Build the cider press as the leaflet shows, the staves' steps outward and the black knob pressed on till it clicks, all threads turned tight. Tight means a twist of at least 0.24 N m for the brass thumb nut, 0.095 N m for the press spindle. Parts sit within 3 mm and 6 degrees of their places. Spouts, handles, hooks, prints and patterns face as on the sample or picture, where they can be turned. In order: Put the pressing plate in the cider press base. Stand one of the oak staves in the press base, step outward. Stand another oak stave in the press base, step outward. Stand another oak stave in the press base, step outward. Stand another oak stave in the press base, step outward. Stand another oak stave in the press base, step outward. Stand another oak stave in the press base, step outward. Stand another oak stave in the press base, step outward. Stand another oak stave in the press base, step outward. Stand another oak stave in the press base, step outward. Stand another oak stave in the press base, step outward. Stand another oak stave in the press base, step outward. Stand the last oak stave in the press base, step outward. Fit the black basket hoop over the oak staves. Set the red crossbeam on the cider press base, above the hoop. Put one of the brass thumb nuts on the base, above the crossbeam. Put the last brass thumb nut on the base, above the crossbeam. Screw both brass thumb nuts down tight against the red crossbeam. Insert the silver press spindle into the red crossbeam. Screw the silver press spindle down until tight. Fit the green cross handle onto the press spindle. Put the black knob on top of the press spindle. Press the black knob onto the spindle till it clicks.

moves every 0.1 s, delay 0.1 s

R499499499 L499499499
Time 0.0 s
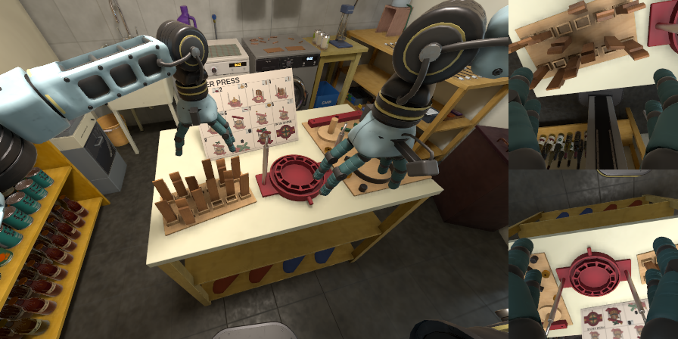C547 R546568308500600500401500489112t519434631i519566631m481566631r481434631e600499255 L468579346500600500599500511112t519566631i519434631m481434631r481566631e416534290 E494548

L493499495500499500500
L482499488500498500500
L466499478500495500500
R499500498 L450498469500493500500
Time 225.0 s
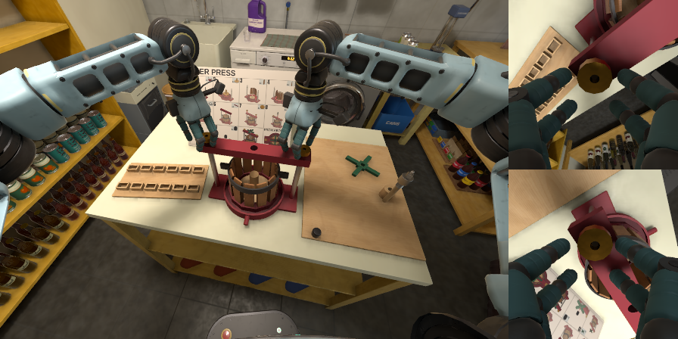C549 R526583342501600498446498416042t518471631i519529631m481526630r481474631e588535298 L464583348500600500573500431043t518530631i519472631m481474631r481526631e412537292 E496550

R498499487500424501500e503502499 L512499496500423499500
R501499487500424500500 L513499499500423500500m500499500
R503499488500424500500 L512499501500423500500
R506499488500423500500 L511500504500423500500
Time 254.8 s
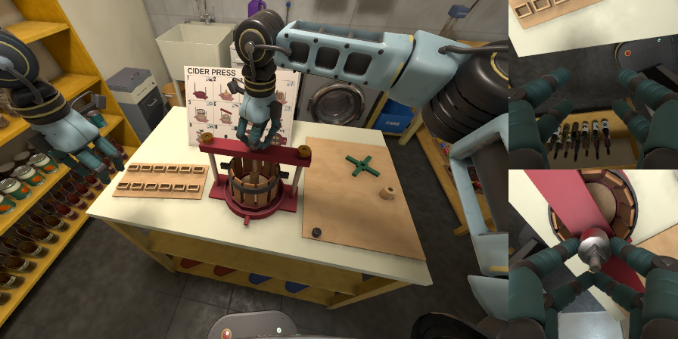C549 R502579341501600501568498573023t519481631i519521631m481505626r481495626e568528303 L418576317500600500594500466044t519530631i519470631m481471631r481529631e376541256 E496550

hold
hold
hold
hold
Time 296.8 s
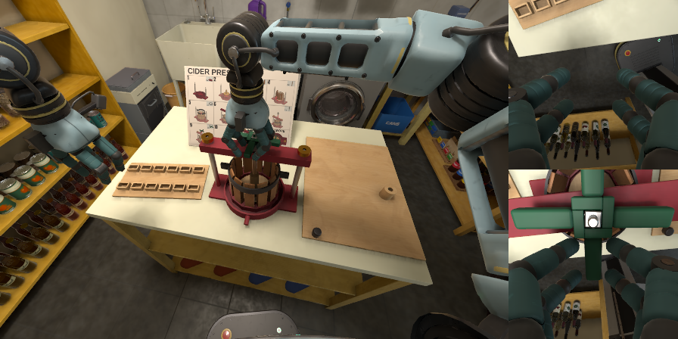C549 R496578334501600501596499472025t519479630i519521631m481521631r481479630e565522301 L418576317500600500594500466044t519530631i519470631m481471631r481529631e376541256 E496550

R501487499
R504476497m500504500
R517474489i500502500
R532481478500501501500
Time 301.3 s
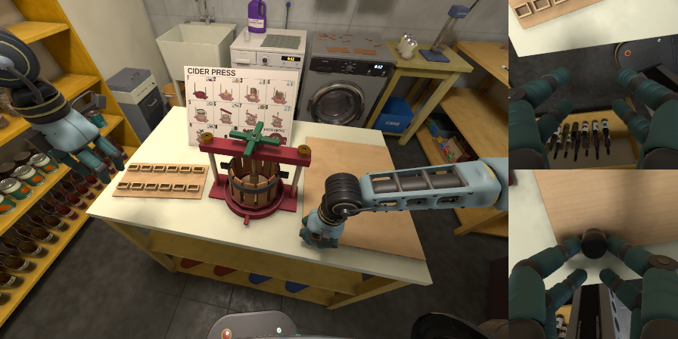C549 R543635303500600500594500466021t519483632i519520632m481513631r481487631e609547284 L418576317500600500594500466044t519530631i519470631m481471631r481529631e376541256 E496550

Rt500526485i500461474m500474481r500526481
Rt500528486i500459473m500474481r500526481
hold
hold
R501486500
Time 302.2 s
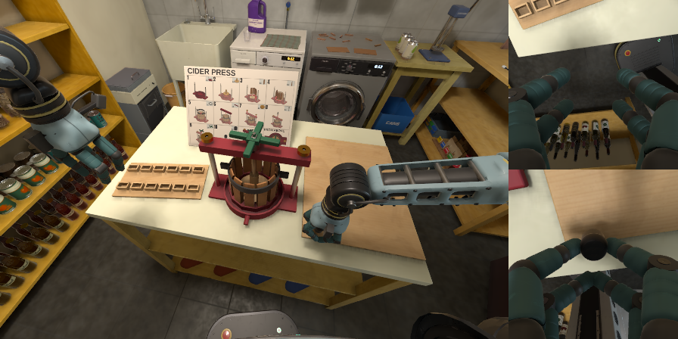C549 R543625303500600501594500466018t519484630i519518631m481505626r481495626e611545281 L418576317500600500594500466044t519530631i519470631m481471631r481529631e376541256 E496550

R491421503
R478425508e486467510
R464432514
R449442521
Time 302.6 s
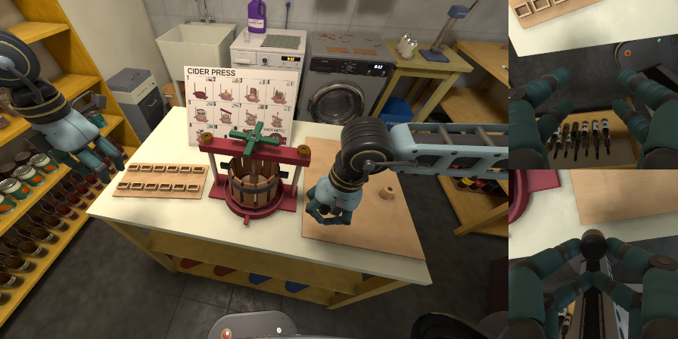C549 R539601305500600501594500466018t519484630i519518631m481505626r481495626e612537279 L418576317500600500594500466044t519530631i519470631m481471631r481529631e376541256 E496550

R440450527499501500500
R437456533
R439458538
R444459544501501501500e439480525
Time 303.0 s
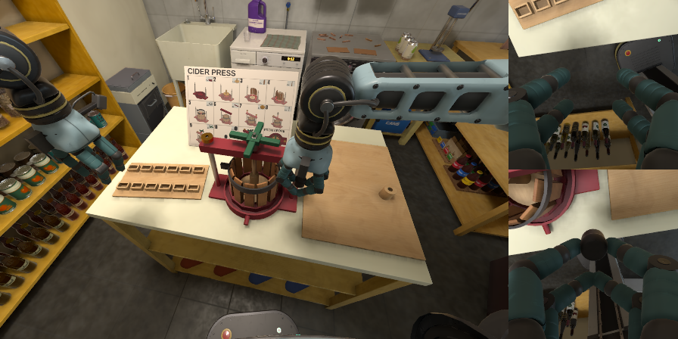C549 R521584314501600500594499465018t519484630i519518631m481505626r481495626e596526291 L418577317500600500594500466044t519530631i519470631m481471631r481529631e376541256 E496550

R449459550
R455460554501501501500
R459464553501501501500
R470480542
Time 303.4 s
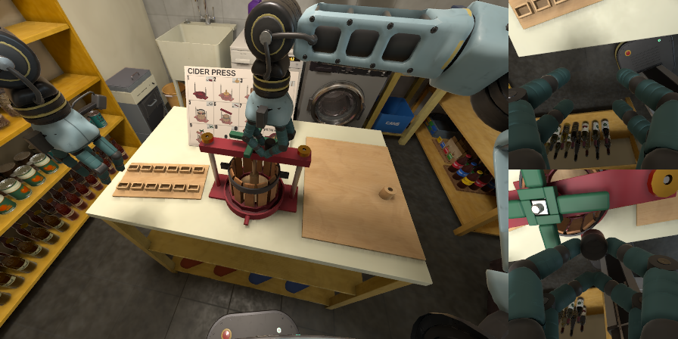C549 R504571331501600499593499464018t519484630i519518631m481505626r481495626e576520298 L418576317500600500594500466044t519530631i519470631m481471631r481529631e376541256 E496550

R481497527
R491506513t500527487i500458472
hold
hold
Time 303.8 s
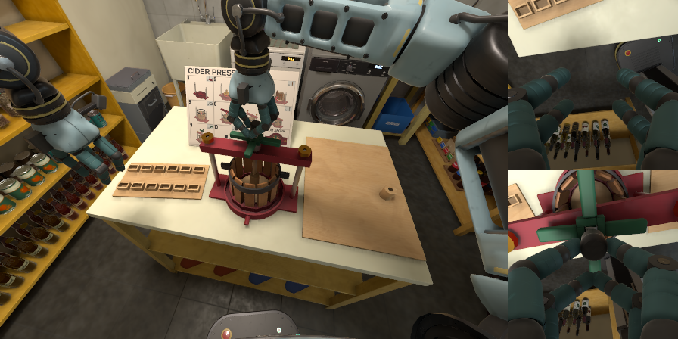C549 R498569340500600500593499464018t519483630i519518631m481505626r481495626e564521301 L418576317500600500594500466044t519530631i519470631m481471631r481529631e377541256 E496550

hold
hold
hold
R501501499
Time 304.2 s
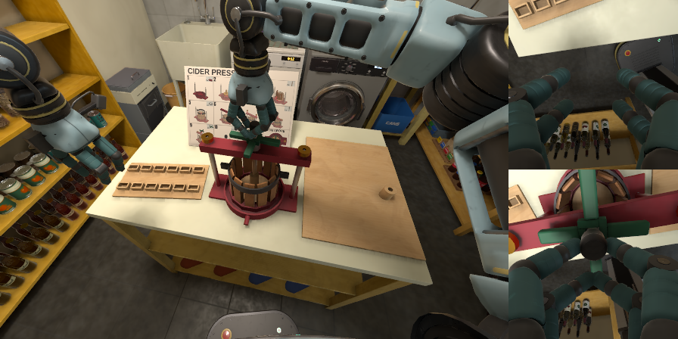C549 R497569340500600500593500464018t519483630i519517631m481505626r481495626e563521301 L418576317500600500594500466044t519530631i519470631m481471631r481529631e376541256 E496550

R501503499
R501505499
R501506499501500500500
R501506499
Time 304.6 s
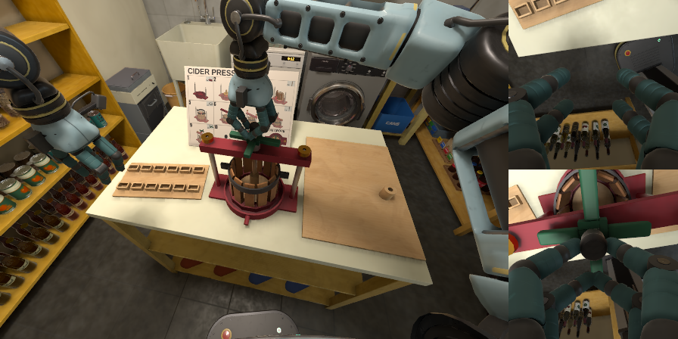C549 R497570340500600500593500464018t519483630i519517631m481505626r481495626e563522301 L418576317500600500594500466044t519530631i519470631m481471631r481529631e376541256 E496550

R501505499
R501505499
R501499499
hold
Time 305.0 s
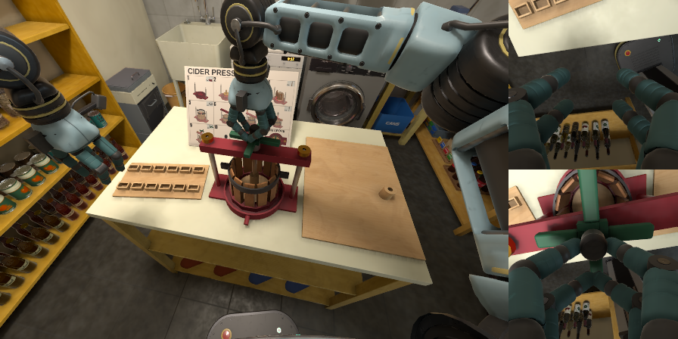C549 R497572340500600501593500464018t519483630i519518631m481505626r481495626e563522302 L418576317500600500594500466044t519530631i519470631m481471631r481529631e376541256 E496550

R501496499
hold
hold
hold
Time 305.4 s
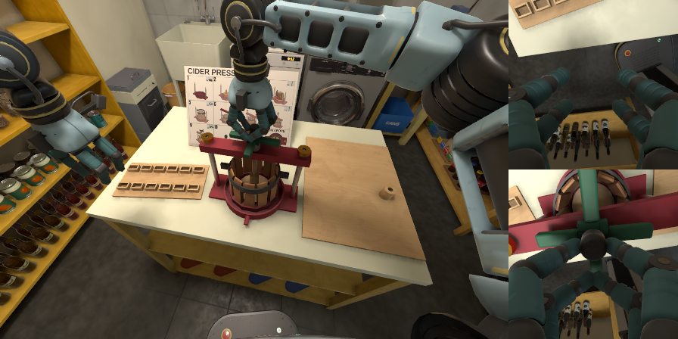C549 R497571340500600501593500464018t519483630i519518631m481505626r481495626e563522301 L418576317500600500594500466044t519530631i519470631m481471631r481529631e376541256 E496550

R501498499
R501497499
hold
hold
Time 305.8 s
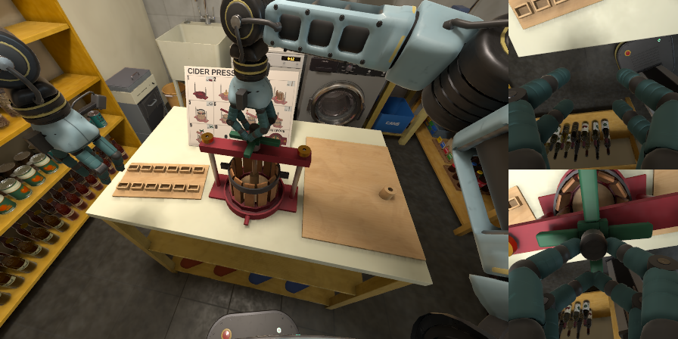C549 R497571340500600501593500464018t519483630i519518631m481505626r481495626e563522301 L418576317500600500594500466044t519530631i519470631m481471631r481529631e376541256 E496550

hold
Ri500458470
hold
R502499498
R503499498
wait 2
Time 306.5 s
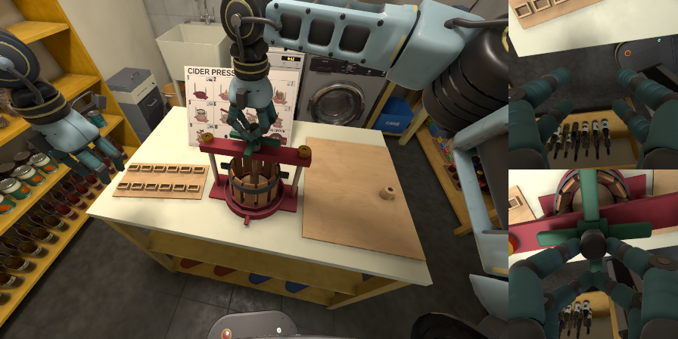C549 R497571340500600501593500464018t519483630i519517631m481505626r481495626e564522301 L418576317500600500594500466044t519530631i519470631m481471631r481529631e377541256 E496550

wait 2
R501500499
R500500499499500499500
R500501499
R500503499
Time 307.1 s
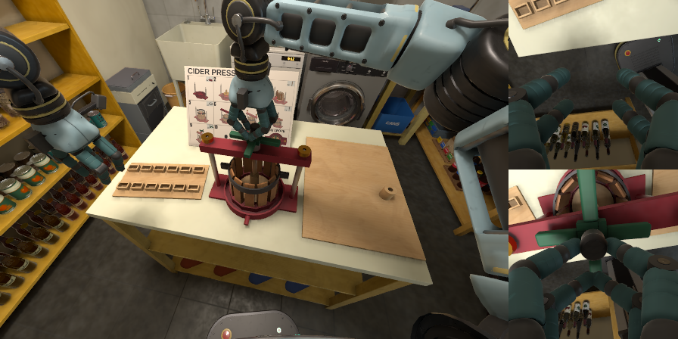C549 R497571340500600501593500464018t519483630i519517631m481505626r481495626e564522301 L418576317500600500594500466044t519530631i519470631m481471631r481529631e376541256 E496550

R501505499499500500500
R502506499
R502506499
R501506499
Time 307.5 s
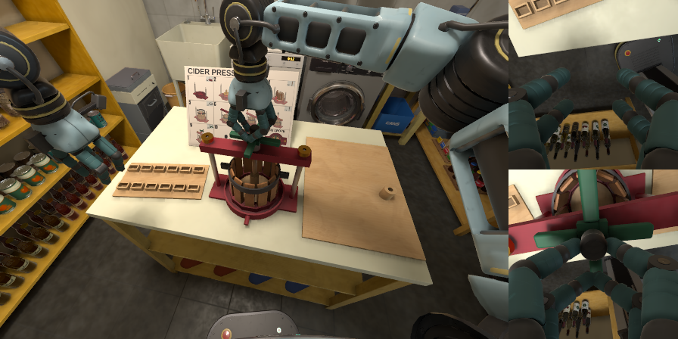C549 R497572340501600499593499464018t519483630i519517631m481505626r481495626e563522302 L418576317500600500594500466044t519530631i519470631m481471631r481529631e377541256 E496550

R501505498
hold
hold
R501500499
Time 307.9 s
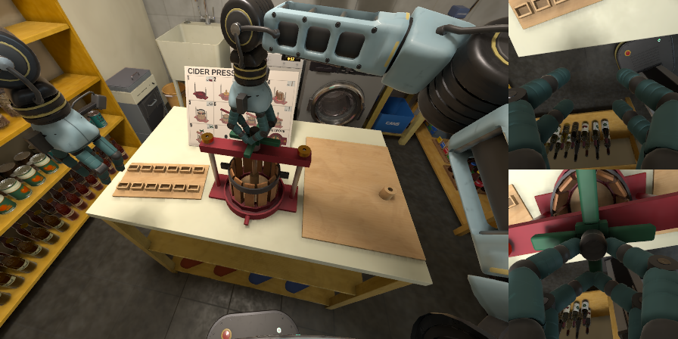C549 R497573340501600500593499464017t519483630i519517631m481505626r481495626e563523302 L418576317500600500594500466044t519530631i519470631m481471631r481529631e376541256 E496550

hold
hold
R501500499
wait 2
R501502499
R501504499
R501506499
R501508499t500526487
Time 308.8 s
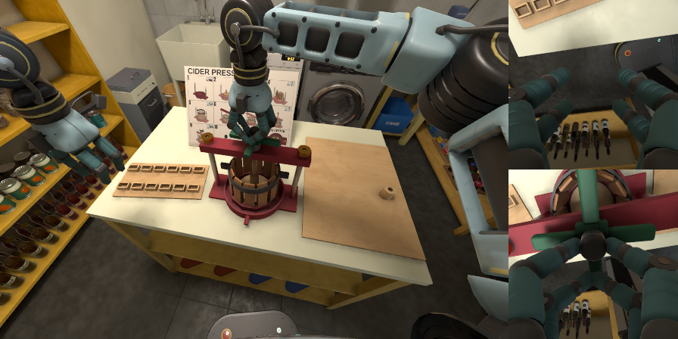C549 R497573340501600500593499464017t519483630i519517631m481505626r481495626e563523302 L418576317500600500594500466044t519530631i519470631m481471631r481529631e376541256 E496550

hold
hold
hold
R501510499
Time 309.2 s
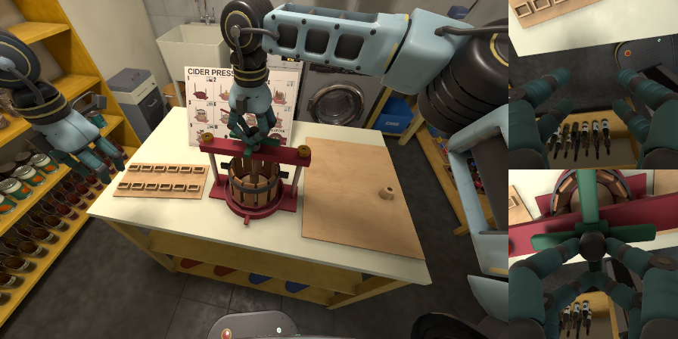C549 R497574341501600500593499464017t519483630i519517630m481505626r481495626e563523303 L418576317500600500594500466044t519530631i519470631m481471631r481529631e376541257 E496550

R502512499
Rt500528485i500460474
hold
hold
R501500500t500514494i500478490m500486492r500514492
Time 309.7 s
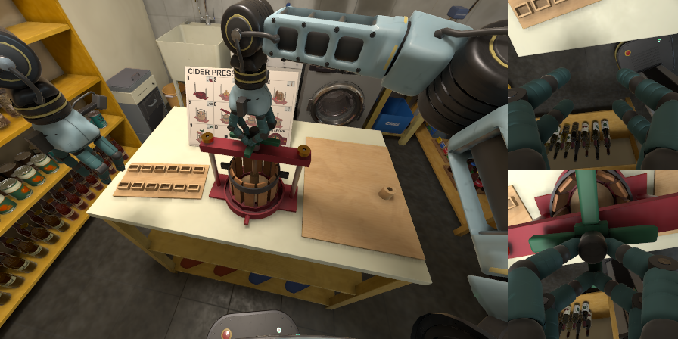C549 R497575341501600501593499464015t519484629i519516629m481505626r481495626e564524303 L418576317500600500594500466044t519530631i519470631m481471631r481529631e377541257 E496550

R501492500t500499500i500499500m500501500r500501500
R501484500t500498500i500502500m500502500r500498500
R501479499t500496500i500503500m500504500r500496500
R501482498t500496500i500503499m500503500r500496500
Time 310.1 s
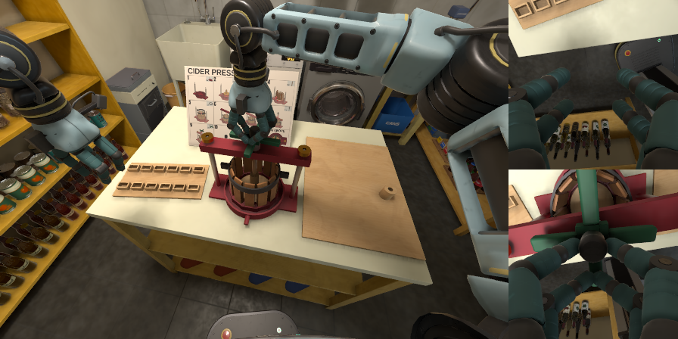C549 R497573340501600500593499464020t519482630i519519630m481507627r481494627e563523302 L418576317500600499594500466044t519530631i519470631m481471631r481529631e377541256 E496550

hold
Rt500499500i500501500m500505501r500495501
R502499499t500502501i500498501m500504504r500496504
hold
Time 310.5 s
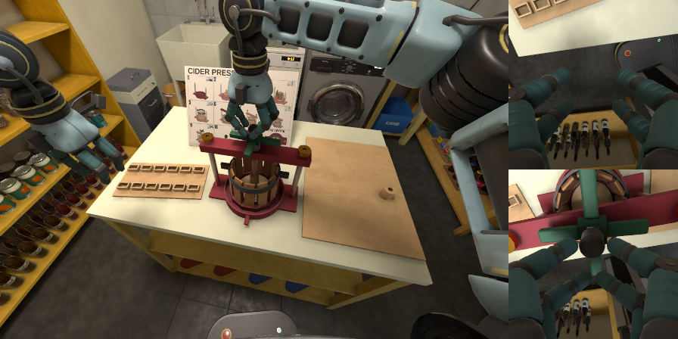C549 R497569340501600499593499464027t519478630i519521630m481510627r481490627e563521301 L418576317500600500594500466044t519530631i519470631m481471631r481529631e377541256 E496550

Rt500502501i500498501m500502503r500498503
Rt500503501i500497501m500498502r500502502
Rt500504501i500496501m500497501r500503501
Rt500504500i500496500m500496500r500504500
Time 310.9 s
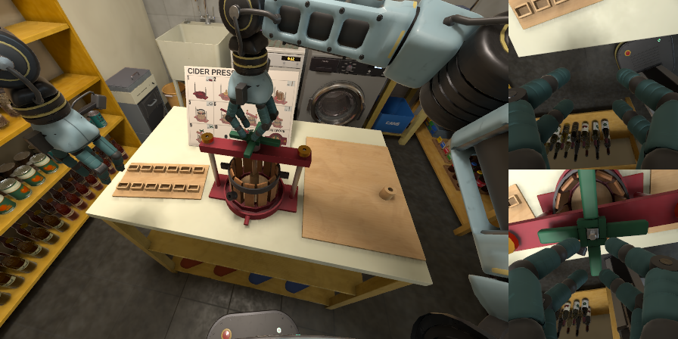C549 R497569340501600499593499464022t519481631i519519631m481514631r481486631e563521301 L418576317500600500594500466044t519530631i519470631m481471631r481529631e376541256 E496550

Rt500505500i500495500m500495500r500505500
Rt500506500i500495500m500495500r500505500
Ri500495500m500495500r500505500
Rt500505500i500495500m500495500r500504500
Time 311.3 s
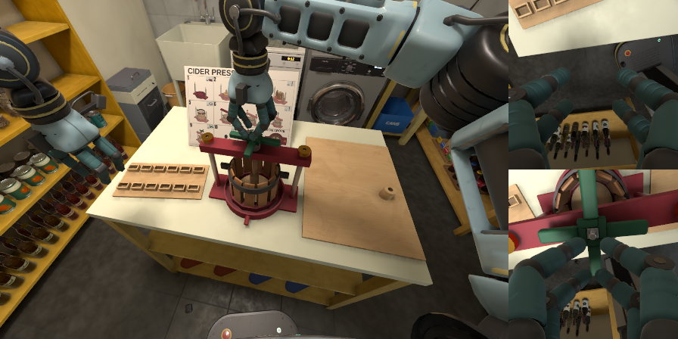C549 R497569340501600499593499464011t519486631i519514631m481509631r481491631e563521301 L418576317500600500594500466044t519530631i519470631m481471631r481529631e376541256 E496550

Rt500506500i500495500
Rt500506500i500495500
Rt500505500i500495500r500503499
Rt500506497i500491496m500489495r500512495
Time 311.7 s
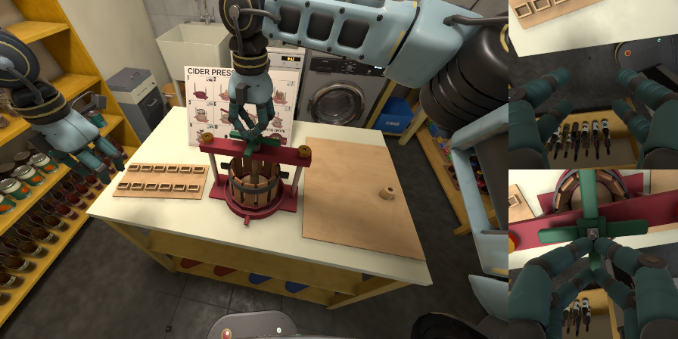C549 R497569340501600499593499464000t519493631i519508631m481506632r481493632e563521301 L418576317500600500594500466044t519530631i519470631m481471631r481529631e376541256 E496550

Rt500516491i500476486m500475485r500526485
Rt500510495i500485492m500483491r500517491
Rt500504498i500493497m500491496r500509496
Rt500501499i500496498m500495497r500505497
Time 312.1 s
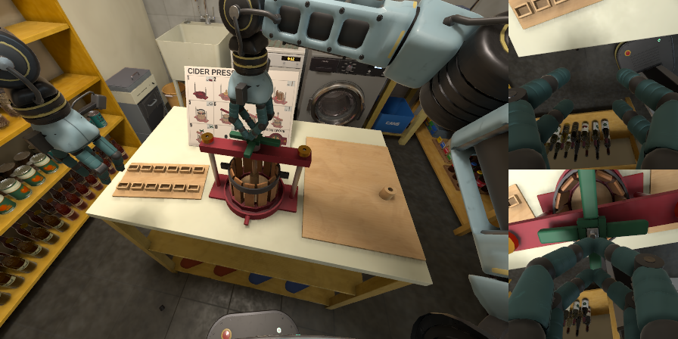C549 R497569340501600499593499464000t519496630i519506631m481505632r481495632e563521301 L418576317500600500594500466044t519530631i519470631m481471631r481529631e376541256 E496550

Ri500496498
Ri500496498m500495497
R501501499t500502499r500505497
R501503499
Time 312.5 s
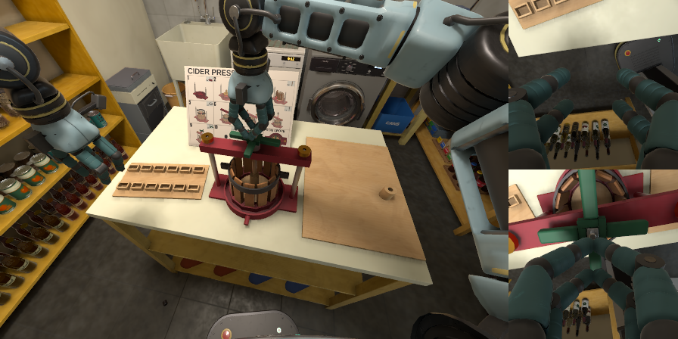C549 R497569340501600499593499464000t519494631i519507631m481506631r481494631e563521301 L418576317500600500594500466044t519530631i519470631m481471631r481529631e376541256 E496550

R501505499i500497498
R501506499
R502507499m500495498r500505498
R502507498
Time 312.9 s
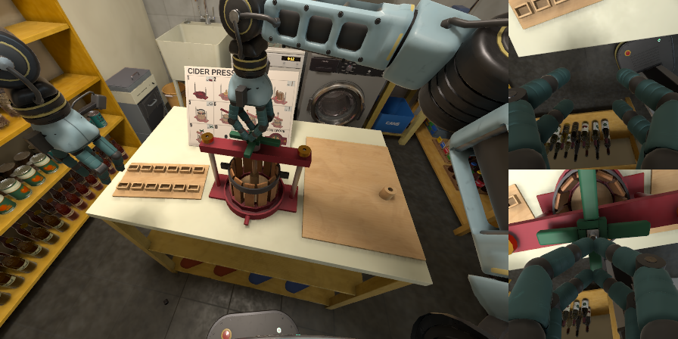C549 R497570340501600499593499464000t519494631i519507631m481506631r481494631e563522301 L418576317500600500594500466044t519530631i519470631m481471631r481529631e376541256 E496550

R502506498m500496498
hold
R501501499
Rr500504498
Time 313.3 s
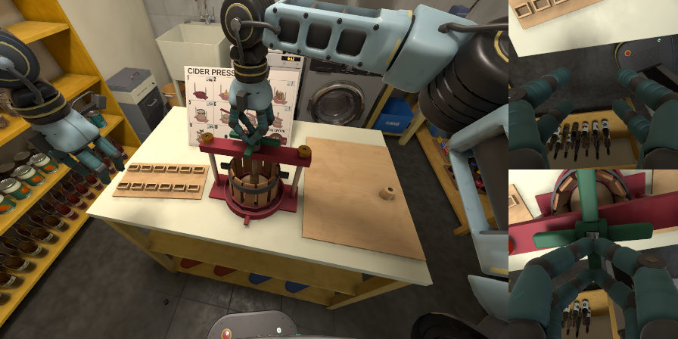C549 R497572340501600499593499464000t519494631i519507630m481506631r481494631e563523302 L418576317500600500594500466044t519530631i519470631m481471631r481529631e376541256 E496550

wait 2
R501502499
R501504499m500496498
hold
R502503499t500504498i500492497m500490496r500510496
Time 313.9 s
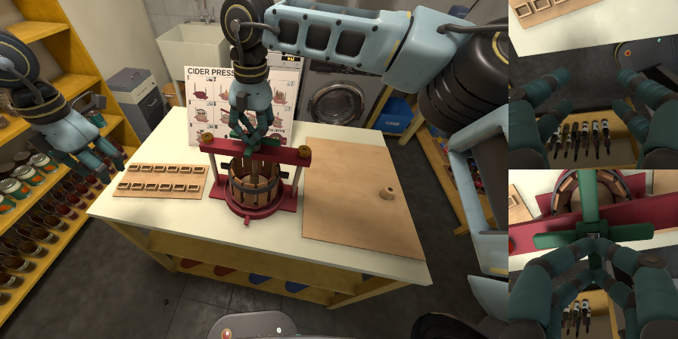C549 R497573340501600499593499464000t519494630i519507630m481506631r481493631e563523302 L418576317500600500594500466044t519530631i519470631m481471631r481529631e376541256 E496550

hold
Rm500489496r500510496
Rt500504499r500510496
Rt500505499i500492497r500511496
Rm500489496
Le501510505
Le502516508
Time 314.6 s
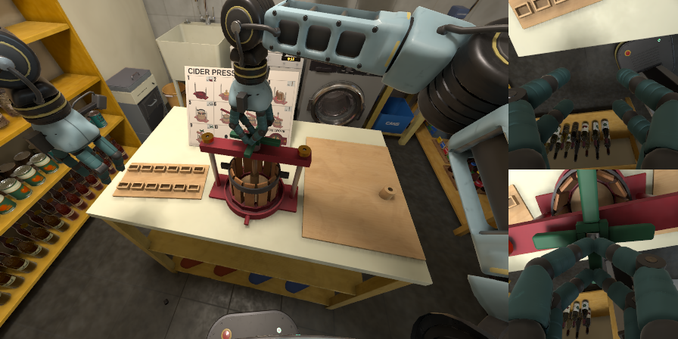C549 R497573341501600500593499464000t519495630i519507630m481505632r481494632e563523302 L418576317500600500594500466044t519530631i519470631m481471631r481529631e377541256 E496550

Ri500491497m500488495r500512495 Le502521509
Le502522509
Re499502501 Le504523509
R502497499t500503499i500494497m500491496r500509496 L497503495501497500500e501522501
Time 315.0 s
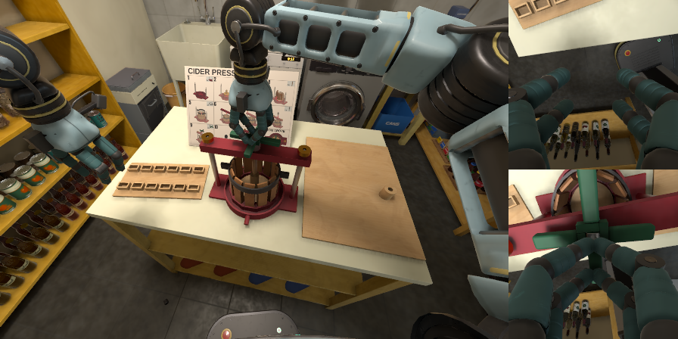C549 R497573341501600500593499464000t519495630i519507631m481505632r481494632e563523302 L418576317500600500594500466044t519530631i519470631m481471631r481529631e377547258 E496550

R502486499t500494500i500504499m500503498r500498498 L490510488502491500500e494516484
R506476493t500484500i500515500m500516499r500485499 L478520477505483499500
R513468481t500481500i500518500m500520499r500481499 L466529465507474498500
R523474465i500515501 L457537456508467496500
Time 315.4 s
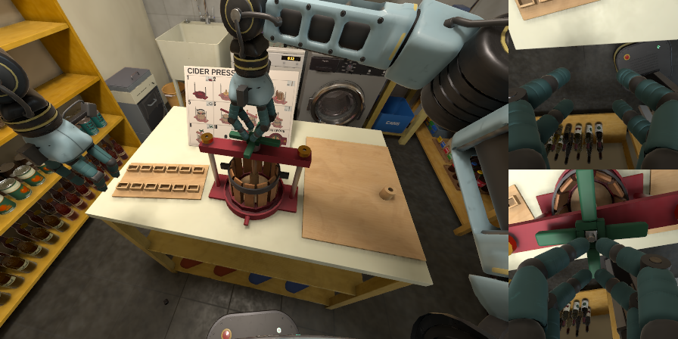C549 R498568339501600499593499464012t519485631i519514631m481512631r481487631e563522301 L413581313501600503597500477044t519530631i519470631m481471631r481529631e375553253 E496550

R535489450 L453540451509464495500
R544503440m500504500 L452543451509462493500e509459400
R549512436e562501477 L452544452510460492500e521460409
R550515435e560504473 L453548455510456489500e528468423
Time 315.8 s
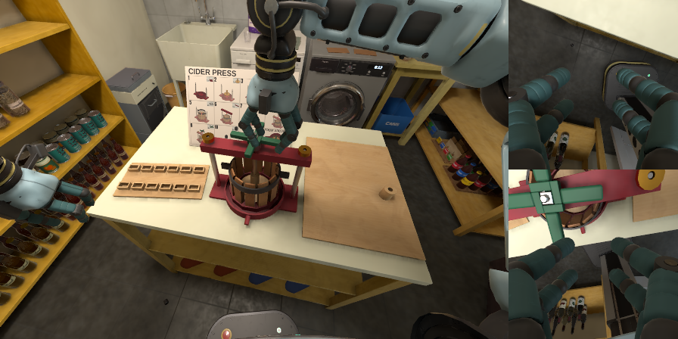C549 R509565325501600501593500464034t519475631i519525631m481525631r481475631e577519298 L398595299504599514598494517044t519530631i519470631m481471631r481529631e372543222 E496550

R549516434499500500500e558507469 L454551457511451487500e529475438
R548516434 L457555462511447483500e525485455
R547516435 L461557468512444480500e518494470
R542515442 L467558474512442477500e510502483
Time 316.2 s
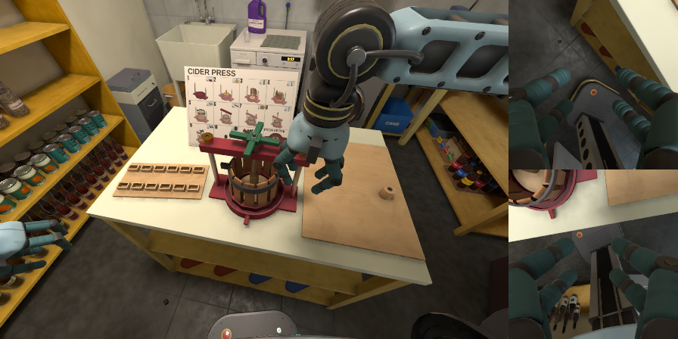C549 R524570304500600501593501464034t519475631i519525631m481525631r481474631e596520288 L383612286508595529572474564044t519530631i519470631m481471631r481529631e381533199 E496550

R534512453 L472558481511442474500e502510493
R523508468 L478557487510443471500e496519500
L482557492509445468500e493529502
L485556497509446465500e494543500
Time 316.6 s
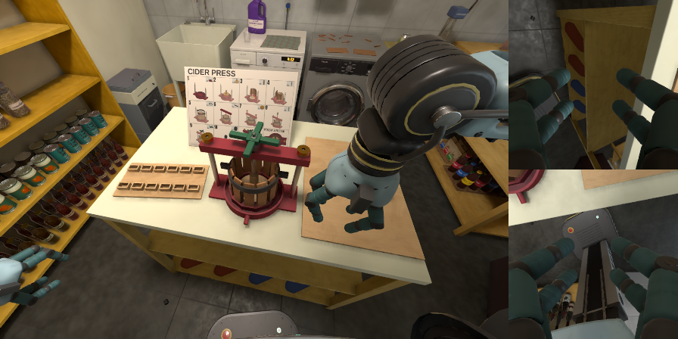C549 R534574289500600501593500464034t519475631i519525631m481525631r481474631e609525278 L374631280512587547509452587044t519530631i519470631m481471631r481529631e382536195 E496550

L488556500508448463500
R501500499 L492548502507457467500
L496534502505470476500
L499520501503482485500
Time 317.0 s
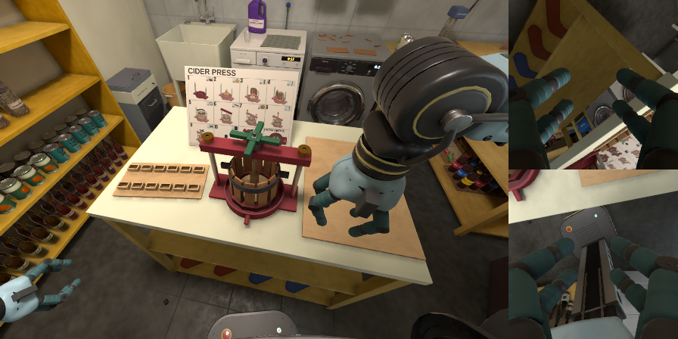C549 R535573289500600500593500464034t519475631i519525631m481525631r481474631e610526276 L370648281514577563443454569044t519530631i519470631m481471631r481529631e382551194 E496550

L500512500501488490500
L499510499500491492500
L499509500501491492500
L499510500501491492500
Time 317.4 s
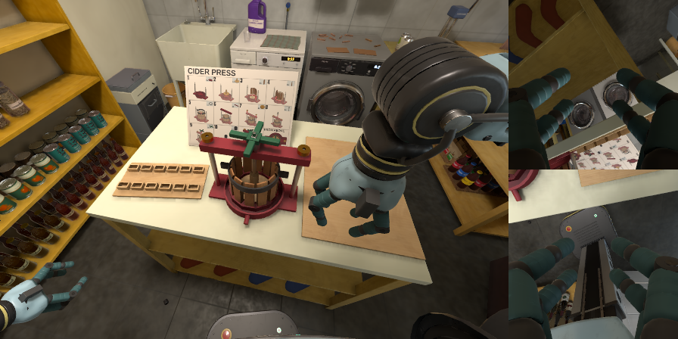C549 R535573289500600500593500464034t519475631i519525631m481525631r481474631e610526277 L370653281514574566428462558044t519530631i519470631m481471631r481529631e382558194 E496550

L501508501502492492500e497504506
L500508500501492492500e487489519
L500508499501492492500e479478532
L498511499500490492500e476476542
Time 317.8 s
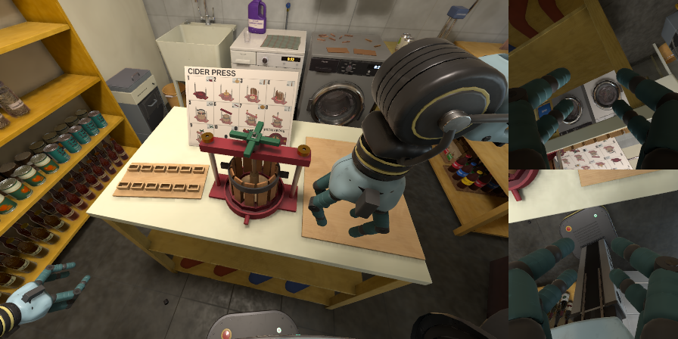C549 R535574289501600500593499464034t519475631i519525631m481525631r481474631e610526277 L370656282515571569420468550044t519530631i519470631m481471631r481529631e382560196 E496550

L497515499500486490500e478480547
L495519499499481489500e481488550
L495521498499477487500e485496550
L494522498498475487500e489502546
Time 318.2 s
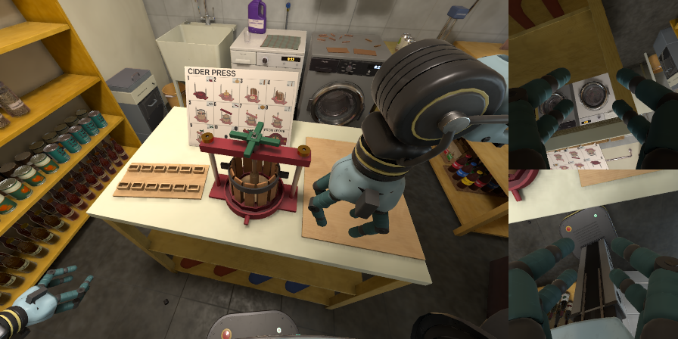C549 R535574288501600500593499464034t519475631i519525631m481525631r481474631e610526276 L369661281513570570410479537044t519530631i519470631m481471631r481529631e374553210 E496550

L493526497498469486500
L490531494497461485500
L489535491497453486500e501522540
L488536489497448489500e503526531
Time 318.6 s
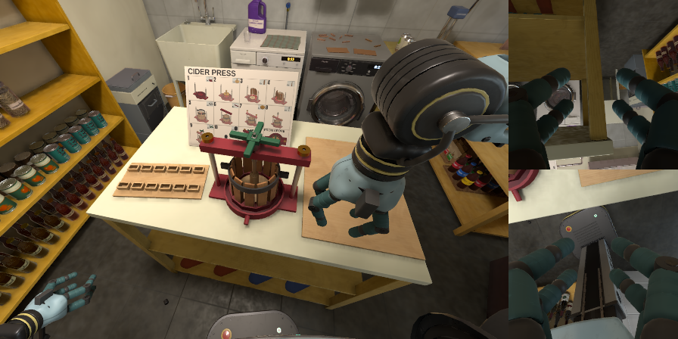C549 R535574289501600500593499464034t519475631i519525631m481525631r481474631e610526276 L366670280499570571400496503044t519530631i519470631m481471631r481529631e372555226 E496550

L489535487499447494500e506531523
L489532484501447499500e508534516
L490529483503449504500e512539517
L490526483505452508500
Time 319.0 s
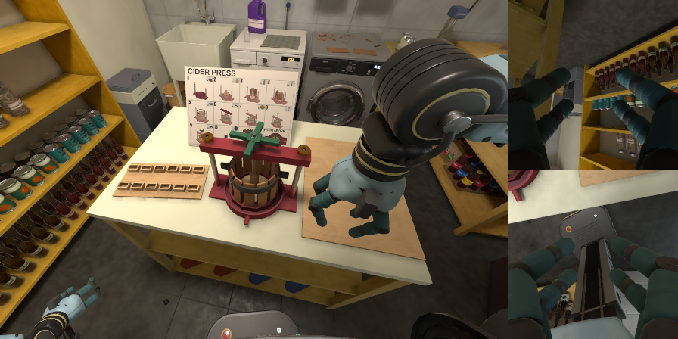C549 R535574288501600500593499464034t519475631i519525631m481525631r481474631e610526276 L361681276465572561415503448044t519530631i519470631m481471631r481529631e373565235 E496550

L492521485506460510500
L494515489506470510500
L496508494504481507500
hold
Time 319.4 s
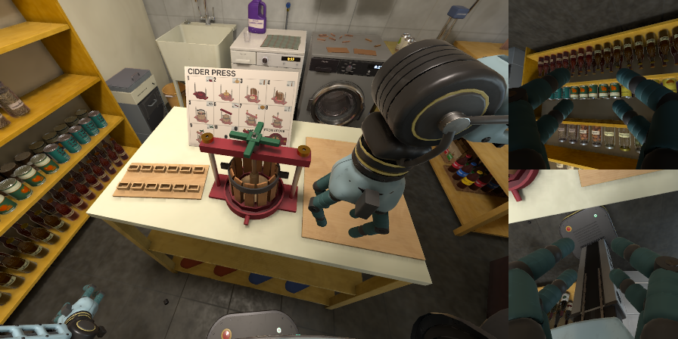C549 R535574288501600500593499464034t519475631i519525631m481525631r481474631e610526276 L358689271436564543444500417044t519530631i519470631m481471631r481529631e378578240 E496550

hold
L500499500
hold
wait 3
B496501494
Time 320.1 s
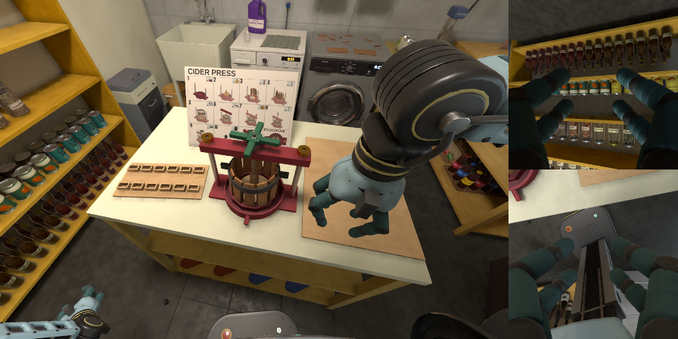C549 R535574288501600500593499464034t519475631i519525631m481525631r481474631e610526276 L357689271432562540449500414044t519530631i519470631m481471631r481529631e380581242 E496550

B487503479
B475507460
B465510445
B459512436
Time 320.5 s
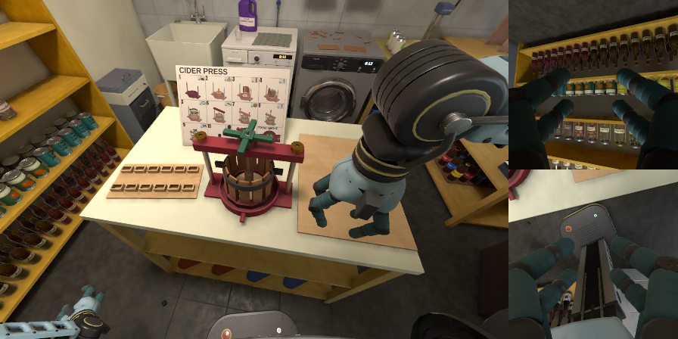C550 R535574288501600499593499464034t519475631i519525631m481525631r481474631e610525274 L357689270432562540449499414044t519530631i519470631m481471631r481529631e379580239 E496550

B457513433
B460512437
B467509447
B478506463
